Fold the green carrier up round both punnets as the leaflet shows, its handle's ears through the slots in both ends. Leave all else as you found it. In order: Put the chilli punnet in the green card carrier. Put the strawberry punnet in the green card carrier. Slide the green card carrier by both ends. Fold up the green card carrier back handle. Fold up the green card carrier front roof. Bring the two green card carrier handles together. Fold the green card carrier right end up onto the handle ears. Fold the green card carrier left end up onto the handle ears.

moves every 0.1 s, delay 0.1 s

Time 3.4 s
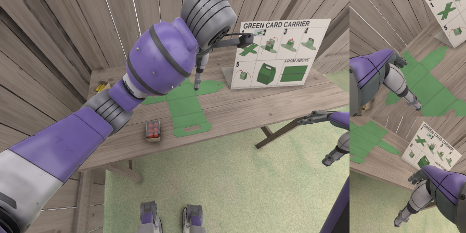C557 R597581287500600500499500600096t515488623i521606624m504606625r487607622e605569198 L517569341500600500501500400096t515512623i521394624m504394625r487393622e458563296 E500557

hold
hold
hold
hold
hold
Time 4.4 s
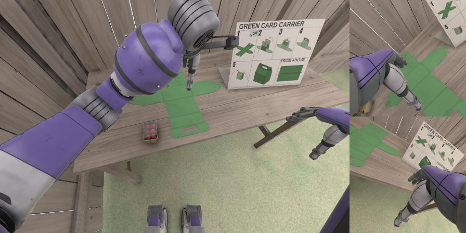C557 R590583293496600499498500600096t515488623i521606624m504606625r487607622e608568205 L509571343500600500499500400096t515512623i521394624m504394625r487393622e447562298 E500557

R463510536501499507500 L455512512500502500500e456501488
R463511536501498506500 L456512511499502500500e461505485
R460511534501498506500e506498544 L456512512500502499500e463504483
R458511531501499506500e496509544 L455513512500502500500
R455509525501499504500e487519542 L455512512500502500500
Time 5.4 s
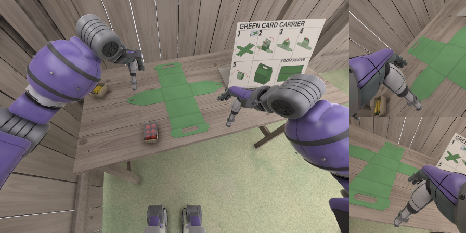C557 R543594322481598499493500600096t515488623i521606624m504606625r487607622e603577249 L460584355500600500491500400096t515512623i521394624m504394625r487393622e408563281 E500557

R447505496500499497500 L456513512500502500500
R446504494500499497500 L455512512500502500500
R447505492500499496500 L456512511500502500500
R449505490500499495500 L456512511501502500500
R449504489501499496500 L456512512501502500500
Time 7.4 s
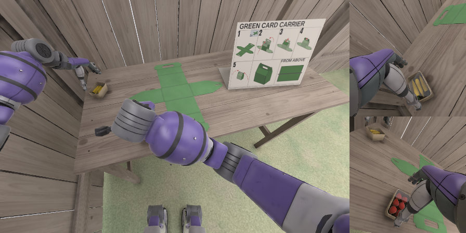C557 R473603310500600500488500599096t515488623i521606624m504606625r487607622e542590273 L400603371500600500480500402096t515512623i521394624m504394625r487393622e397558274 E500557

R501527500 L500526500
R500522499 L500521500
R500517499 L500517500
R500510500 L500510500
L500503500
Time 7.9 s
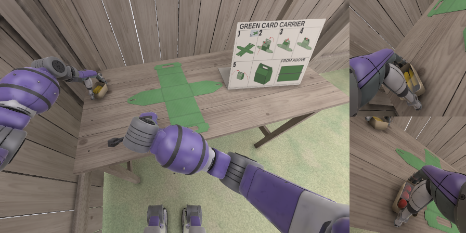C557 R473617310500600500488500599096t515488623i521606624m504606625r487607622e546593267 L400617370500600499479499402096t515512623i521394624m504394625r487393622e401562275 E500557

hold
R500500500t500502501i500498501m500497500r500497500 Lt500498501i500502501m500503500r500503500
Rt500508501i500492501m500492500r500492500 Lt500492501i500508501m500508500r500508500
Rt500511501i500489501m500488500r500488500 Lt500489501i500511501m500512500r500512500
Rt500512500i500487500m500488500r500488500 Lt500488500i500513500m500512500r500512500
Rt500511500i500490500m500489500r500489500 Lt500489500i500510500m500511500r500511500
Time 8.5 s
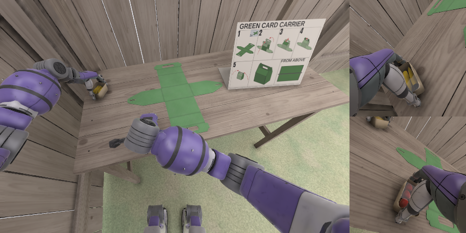C557 R473618310500600500488500599088t515495624i521598626m504599625r488599622e546593267 L400618370500600500479500402088t515505624i521402626m504401625r488401622e401563275 E500557

Rt500505501i500499500m500499500r500495500 Lt500496501i500501500m500501500r500505500
Rt500508501i500499501m500501500r500499500 Lt500492501i500502501m500499500
Rt500512501i500497501m500501500r500499500 Lt500488501i500503501m500499500
Rt499511501i500495501m500499500 Li500505501m500501500
Rt499511500i500492500m500496500 Lt499489500i500508500m500504500
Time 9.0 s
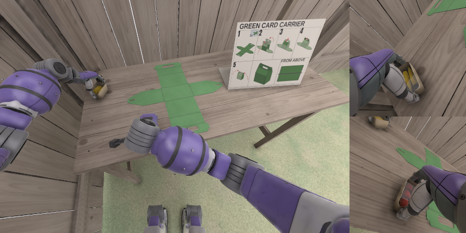C557 R473618310500600500488500599075t516503625i521593626m504593625r487592622e546593267 L400618370500600500479500402075t516498625i521407626m504407625r487408621e401563275 E500557

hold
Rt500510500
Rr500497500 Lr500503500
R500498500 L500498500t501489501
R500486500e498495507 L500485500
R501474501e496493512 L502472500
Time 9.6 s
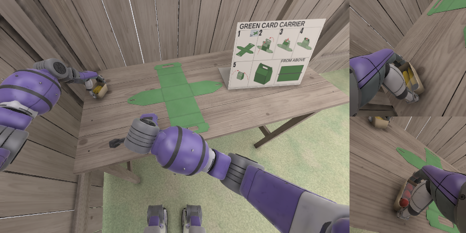C557 R473618310500600500488500599074t515503624i521591625m504592625r487592621e546593267 L400618370500600499479499402074t515498624i521409625m504408625r487408621e401563275 E500557

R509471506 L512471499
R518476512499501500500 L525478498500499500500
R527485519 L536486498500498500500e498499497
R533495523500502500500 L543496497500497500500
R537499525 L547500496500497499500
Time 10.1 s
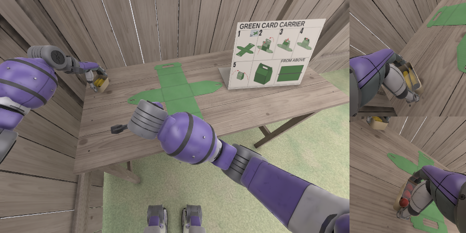C557 R478606314499600500489500599074t515503624i521591625m504592625r487592621e549590273 L408605370500600500480500402074t516498625i521408625m504408625r487409621e398560273 E500557

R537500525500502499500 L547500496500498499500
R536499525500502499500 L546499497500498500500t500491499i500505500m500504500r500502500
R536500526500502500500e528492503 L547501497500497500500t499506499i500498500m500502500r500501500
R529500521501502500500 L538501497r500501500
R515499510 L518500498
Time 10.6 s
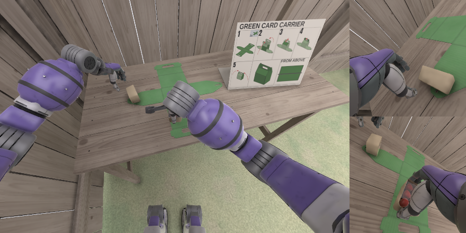C557 R500606329500600499493501600074t515503624i521591625m504592625r487592621e564587274 L436605368500600500486500401056t516486625i521416626m504413625r488412621e404565275 E500557

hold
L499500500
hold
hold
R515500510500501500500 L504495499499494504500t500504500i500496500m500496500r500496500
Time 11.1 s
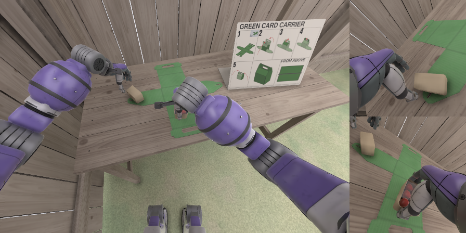C557 R504605332500600500494500600074t515503624i521591625m504592625r487592621e567586274 L440605368500600500486500401066t515494624i521413626m504413625r488412621e406566276 E500557

R529499520 L507491498497487507500t500510500i500491500m500490500r500491500
R536499525500502500500 L510491499497485509500t500515500i500486500m500485500r500488500
R536500524 L509495499497485509500t500515499i500488500m500485500r500488500
R535500524500502500500 L507497499497485509500i500491498r500492500
R534499524 L506498499497485509500r500493500
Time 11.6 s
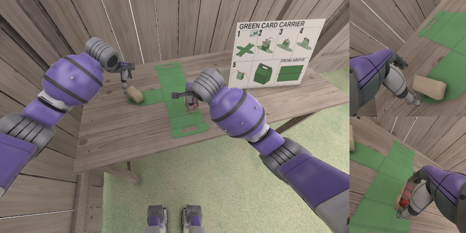C557 R517605341500600500496500600074t515503624i521591625m504592625r487592621e575583274 L443602367489599495507496400095t515508624i521399626m504398626r487400622e412566282 E500557

R535499524500502500500 L507499500497485509500r500496500
R535499524e517489502 L508500500497486509500
R535499524501502500500e516488502 L507500499497485509500
R534500523501502500500 L506500499497485509500
R535500524500502500500 L507500499497485509500
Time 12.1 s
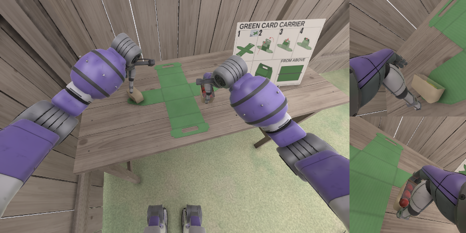C557 R536605354500600500499500600074t515503624i521591625m504592625r487592621e584578275 L446602366476596484536494407096t515512623i521394624m504394625r487393622e424565290 E500557

R533500522500502500500 L507501500497486509500
R521499514 L507501500497486509500
L506500499497485509500
L506500499497485508500
L506501499497486508500
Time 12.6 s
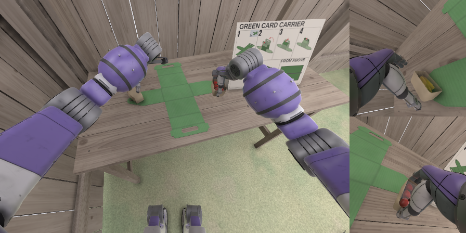C557 R549605363500600500502500600074t515503624i521591625m504592625r487592621e587574276 L449602366467589470561497421096t515512623i521394624m504394625r487393622e439561297 E500557

L504500500498492505500
hold
L499500500
hold
hold
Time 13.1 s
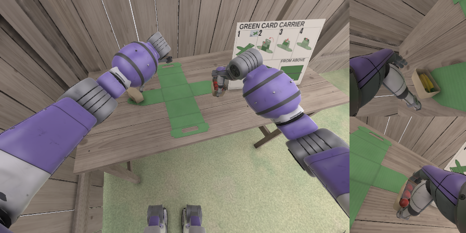C557 R549605363500600500502500600074t515503624i521591625m504592625r487592621e587574276 L451601365465586463571499430096t515512623i521394624m504394625r487393622e449558300 E500557

hold
hold
Rt501510501i499494501r501497500
hold
hold
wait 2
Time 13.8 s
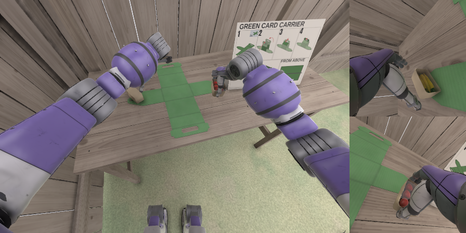C557 R549605363500600500502500600074t516503625i521591626m504592625r488591621e587574276 L451602365465586463571499430096t515512623i521394624m504394625r487393622e448558300 E500557

hold
hold
hold
hold
hold
hold
hold
hold
Rt499511500i500494500m500498500
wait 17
L500515499
L501528498
L501529499
L500524500
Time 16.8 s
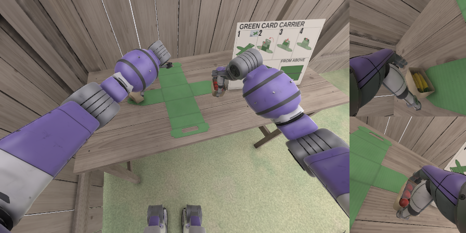C557 R549605363500600500502500600074t515503625i521591625m504592625r488591621e587574276 L451609365465586463571499430096t515512623i521394624m504394625r487393622e450560299 E500557

L500521500
L500516500
Ri501494501r499497501 L500509500
L500503500
hold
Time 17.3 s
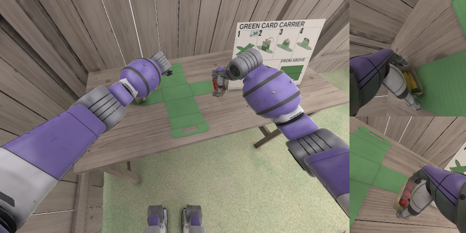C557 R549605363500600500502500600074t515503625i521591626m504592625r487592622e587574276 L451618365465586463571499430096t515512623i521394624m504394625r487393622e454562298 E500557

Rt499510500r500498500 Lt500492502i500507502m500503500r500503500
Lt500486502i500513502m500508500r500509500
Lt500484501i500515501m500512500r500512500
Lt500488500i500511500m500512500r500511500
Lt500503500i500496500m500511500r500511500
Lt500498501i500500501m500497500r500503500
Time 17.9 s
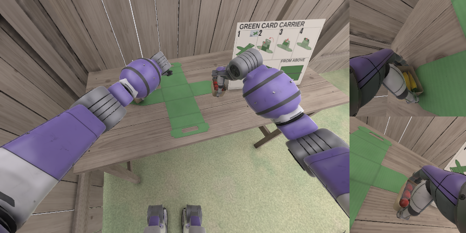C557 R549605363500600500502500600074t515503624i521591626m504592625r487592622e587574276 L451618365465586463571499430079t515499624i521406626m504403625r487403622e454562298 E500557

Lt500492501i500503501m500496500
Lt500485501i500507500
Lt500489500m500501500r500502500
Li499507500
Li499508501m500503500
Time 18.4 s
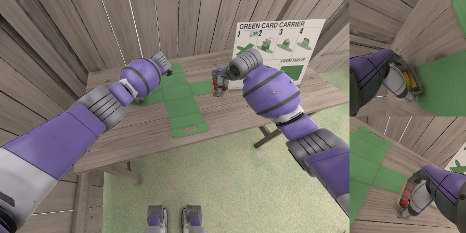C557 R549605363500600500502500600074t515503624i521591626m504592625r487592622e587574276 L451618365465586463571499430077t515497625i521405626m504404626r487407622e454562298 E500557

Lt501490500i500509501m500503500r500503500
hold
L500498500
L501487500501501500500
L503476500501501498500
L508477499503503493500e478500500
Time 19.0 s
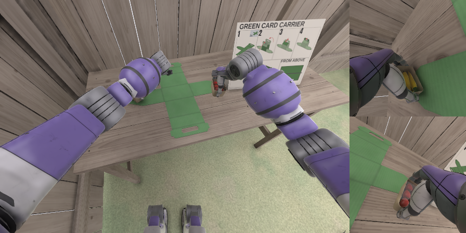C557 R549605363500600500502500600074t515503624i521591626m504592625r487592622e587574276 L451617365464586463571499430075t516497625i521406626m504406626r487408621e452562298 E500557

L513484498505506488500e474505496
Rt501510501i499494500 L515491498505507485500
L515495499505507484500
L515497498506507485500t499489500r501503500
L516497498506507484500
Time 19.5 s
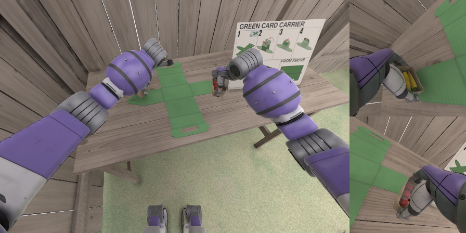C557 R549605363500600500502500600074t515503625i521591626m504592625r487592622e587574276 L459608365481595474562491422075t516497625i521406626m504406626r487408621e441565295 E500557

L516498499506507484500
L515498499506507484500
L514498499506507485500
L515498499506507485500
L515498499506507484500
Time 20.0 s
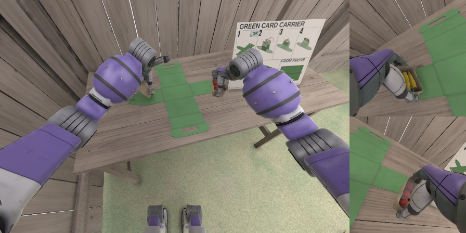C557 R549605363500600500502500600074t516503625i521591626m504592625r487592622e587574276 L467607364504599486549486414075t515497624i521407626m504406626r488408621e433572289 E500557

L515498498506507484500
L515498498506507485500
L515498499506507485500
L516499499506507484500
Rt499510500 L516499499506507484500
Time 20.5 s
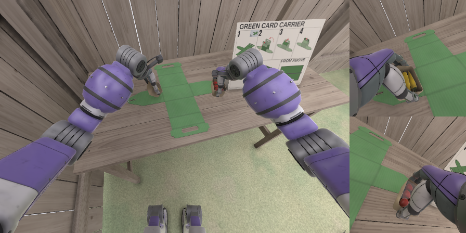C557 R549605363500600500502500600074t516503625i521591626m504592625r487592622e587574276 L478605364534594496530485406075t515497624i521407626m504406626r488408621e429578282 E500557

L515499499506507484500e494508489
L515499499506507484500
L515499500506507485500t501489500i499508500r499503500
L516499500506507485500
L516499499506507484500
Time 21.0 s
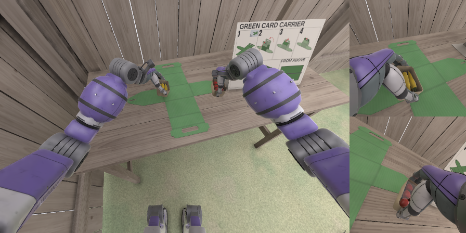C557 R549605363500600500502500600074t515503624i521591625m504592625r487592622e587574276 L487604364560580499513489401075t515497624i521407626m504406626r488408621e427582275 E500557

L516500499506506484500
L516500500506506485500
L514500500506506486500
L508500500504504491500
L503500500
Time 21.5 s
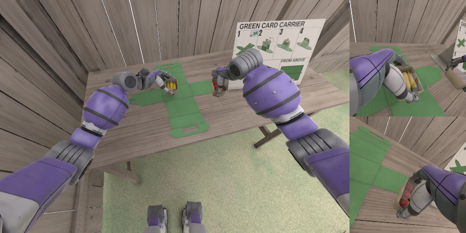C557 R549605363500600500502500600074t515503624i521591625m504592625r487592622e587574276 L497603364580560499499499400075t515497624i521407625m504407626r487409621e429586272 E500557

hold
hold
hold
B501497503
B502491509
B503484516
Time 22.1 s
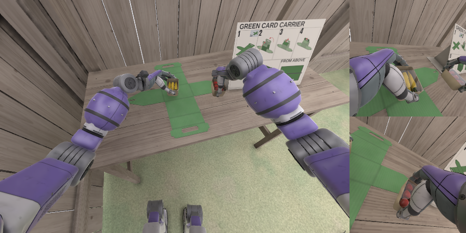C557 R549605363500600500502500600074t515503624i521591625m504592625r487592622e587574276 L498603364581558498498501400075t515497624i521407625m504407626r487409621e430586271 E500557

B504478521
B505474525
B506470530
B507467533
B508466534
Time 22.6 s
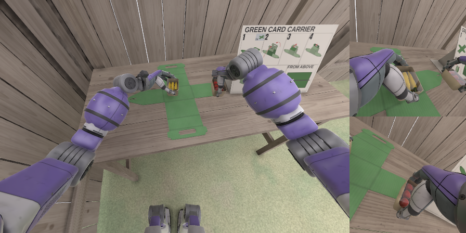C557 R549605363500600500502500600074t515503624i521591625m504592625r487592622e588574278 L498603364581558498498501400075t515497624i521407625m504407626r487409621e431587271 E500557

Lt499489501i500508501r501503500 B508466533
B507467532
B506470530
B505474526
B504479521
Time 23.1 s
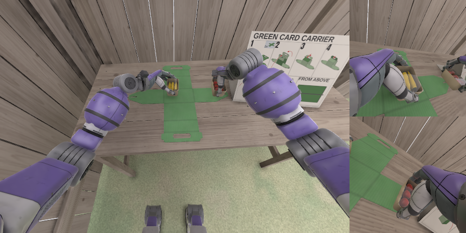C557 R549605363500600500502500600074t515503624i521591625m504592625r487592622e587574276 L497603364581558498498501400075t514497625i521407625m504407626r487409621e429586271 E500557

B504483517
B502489511
hold
hold
hold
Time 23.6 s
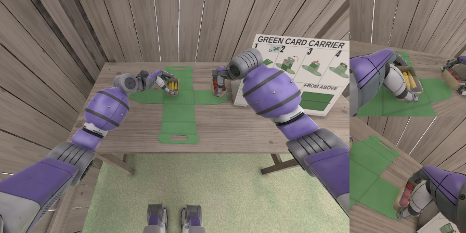C557 R549605363500600500502500600074t515503624i521591625m504592625r487592622e586574276 L497603364581558498498500400075t514497625i521407625m504407626r487409621e429586271 E500557

Lt501488500
hold
hold
hold
L498511503500499501500
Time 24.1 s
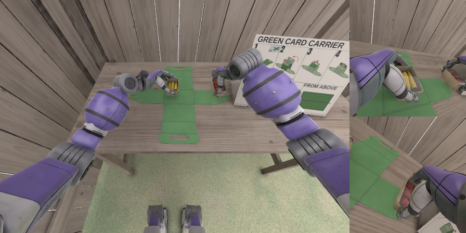C557 R549605363500600500502500600074t515503624i521591625m504592625r487592622e587574276 L497603364581558498498501400075t515497625i521407625m504407626r487409621e430586271 E500557

R500500501 L497522505501499502500
R499500502 L498525503
L500522501
R499499501 L500518500
L500513500t500492501i500506501
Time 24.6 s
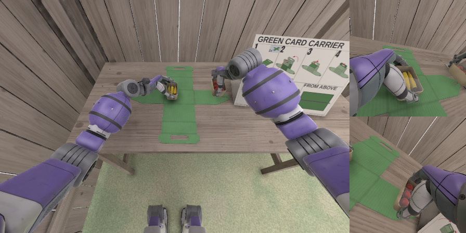C557 R549605364500600500502500600074t515503624i521591625m504592625r487592622e587574276 L497612365580560499498501400075t515497625i521407625m504407626r487409621e432587271 E500557

R499500501 Lt500497500i500502500m500501500r500501500
R499500501 L500502500t500501500i500499500m500499500r500499500
R499500501 Lm500498500r500498500
R499499502 Lt499501500i500498500m500497500r500498500
Lt499502500i500498500m500497500r500497500
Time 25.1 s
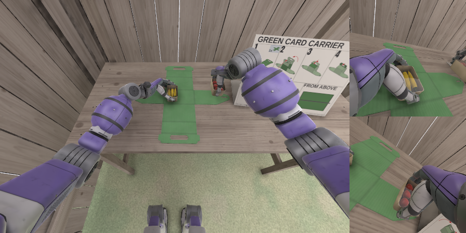C557 R548605364500600500502500600074t515503624i521591625m504592625r487592622e586574277 L497616365580560500498501400078t516499624i521405625m504406626r487408621e433588271 E500557

R500500501 L500497500t499506500i500495500m500495500r500493500
L500485500t500506500i500496500m500497500
L499473500t500503500i500499500m500499500r500497500
R500499500 L493472500501500505500t500506500i500496500m500495500r500494500
R497499500 L486478500501499511500t500507499i500494499m500493500r500494500
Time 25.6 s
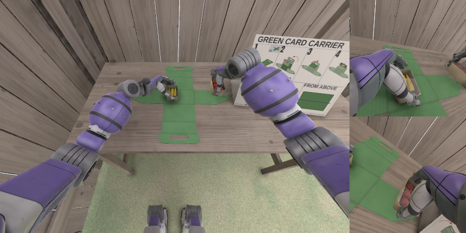C557 R548605365500600500502500600074t515503624i521591625m504592625r487592622e586574277 L497612365580560500498501400089t515505624i521400625m504401626r487401621e431587271 E500557

R481499500 L481487501501499515500r500494500
R463500501 L478493501501499517500r500497500
R455500502 L478497500501499517500r500498500
R454500501 L478497501502499518500
R455500501 L478499501502499518500
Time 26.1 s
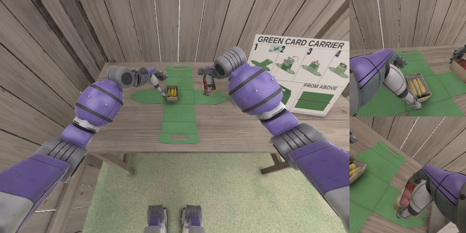C557 R535605365500600500502500600074t515503624i521591625m504592625r487592622e578576281 L486604365561579502500503400096t515512623i521394624m504394626r487393621e424583273 E500557

R458501501 L479504500501499517500
R463508500 L482513500501499515500
R473516500 L487524500501499511500
R485522500 L493532500501499506500
R496523500e498504496 L499531500
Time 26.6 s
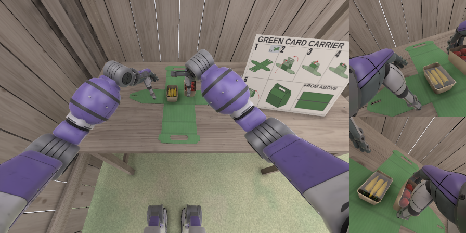C557 R514609365500600500502500600074t515503624i521591625m504592625r487592622e563578285 L474610366536593506501506400096t515512623i521394624m504394626r487393621e421581274 E500557

R500520500 L500520500m500499500
R501515500t499508500i501496500r500499500
R500508499t500503500i500499500m500499500
Rt500499500i500501500m500501500r500501500
Rt500499500i500501500m500502500r500501500
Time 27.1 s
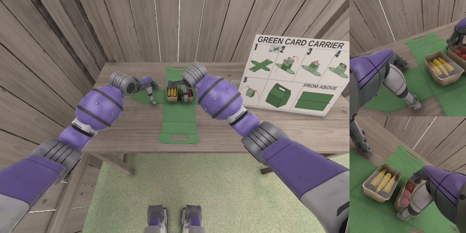C557 R513618365500600500502500600074t515502624i521591625m504592625r487592622e562580284 L474619366535594506501506400096t515512623i521394624m504394626r487393621e422583272 E500557

Rt500498500i500502500m500502500r500502500
Rt500498500i500502500m500503500r500503500
Rt500494500i500506500m500506500r500506500
Rt500494500
Rt500496500r500504500
hold
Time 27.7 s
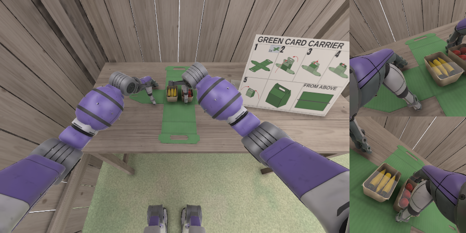C557 R513618365500600500502500600090t515494624i521599625m504599625r487599622e562580284 L474619366535594506501506400096t515512623i521394624m504394626r487393621e422583272 E500557

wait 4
R500498501
R500485501
R502472500500500501500t500498500i500502500m500502500r500502500
R514472499501500506500t500493499i500507499m500507500r500507500
R529481498502500511500
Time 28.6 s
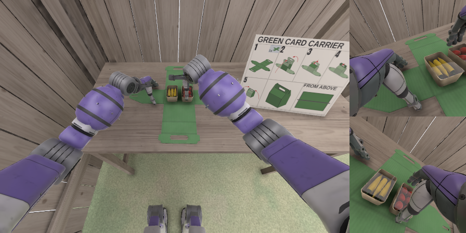C557 R514610365498600501502499600093t515493624i521601625m504600625r487601622e563578285 L474619366535594506501506400096t515512623i521394624m504394626r487393621e422583272 E500557

R540490498503500515500
R543498499504500517500
R541509499503501517500
R534519499503501514500
R519528499502500508500e513506483
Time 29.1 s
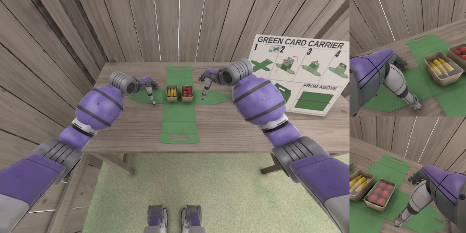C557 R532608365473596506503495600096t515487623i521606624m504606625r487607622e580581274 L474619366535594506501506400096t515512623i521394624m504394626r487393621e422583272 E500557

R508532500
R501521500 L500500500
hold
hold
hold
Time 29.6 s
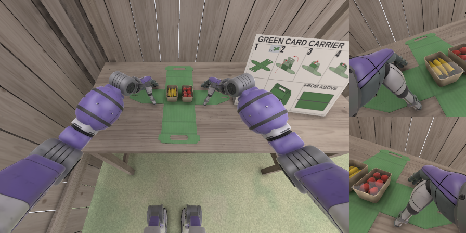C557 R537618365466594507504494600096t515487623i521606624m504606625r487607622e583583268 L474618366535594506501506400096t515512623i521394624m504394626r487393621e422583272 E500557

R499503500 L500503500
R498508501500501500500 L501508500499501501500
R498509500 L501510500
R499505500 L501506501
R500503500
hold
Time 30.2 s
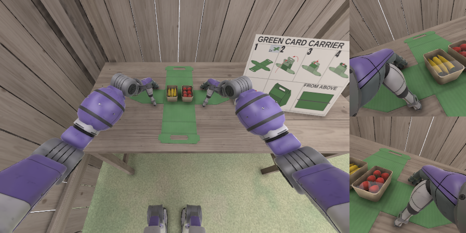C557 R536621365466594508504493600096t515487623i521606624m504606625r487607622e582584268 L474621366534594506500506400096t515512623i521394624m504394626r488393621e423583272 E500557

hold
R500502500t500501500
Rt500511502i500495502m500495500r500494500 Lt500490502i500505501m500506500r500506500
Rt500516502i500489502m500489500r500489500 Lt500484502i500511501m500511500r500512500
Rt500517502i500489501m500488500r500488500 Li500512501m500512500r500513500
Rt499508501i500489500m500488500r500488500 L500504500500500500500t499490501i500510500m500511500r500513500
R501502501t499507500i500498499m501500500r500495500 L499504500t499495501i500501500m500500499r500507501
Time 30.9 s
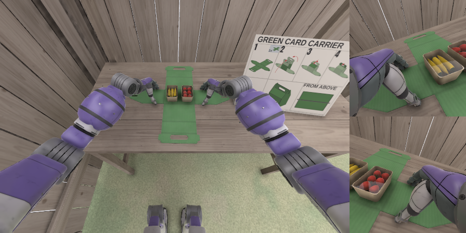C557 R536621365466594507504494600085t516496624i521596626m504597625r488599621e582584269 L474621366534594506500506400085t516504624i521405626m504403626r488402621e423583273 E500557

Rt499506500i500497500m500501500r500494500 Lt499491501i500501500m500500499
Ri500498500 L499503499m500499500
Rt499506501m500497500r499493500 Lt499490500i500503500m500502500r499504500
Rt499509501i500497500m500495500r499498501 Lr499501500
Rm500496500 Lm500502500
Lr499502500
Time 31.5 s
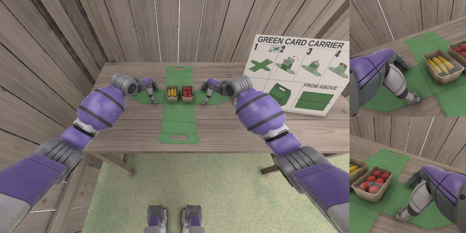C557 R536620365466594507504494600078t516499624i521589626m504594626r488594621e582584269 L474620366534594506500506400077t517500624i521410626m504405625r488406621e423583272 E500557

hold
Rr500499500 Lr499502500
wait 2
R500503500 L499503500
R499502500 L498503500
R498502499 L497503498
R497502496 L496503495
R496502492 L495503491t498493501
R496502487500499500500r500499500 L495504486500499500500
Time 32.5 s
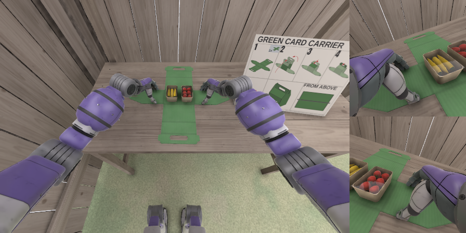C557 R536620364466594507504494600076t516501624i521588626m504596626r488595621e582584268 L474620365534594506500506400077t517499624i521410626m504403625r488404621e422583271 E500557

R496502481 L495504479
R496502474 L495505473
R496502468 L496505467500499500500r500503501
R495503462 L496506460
R495503457 L495506455r500503501
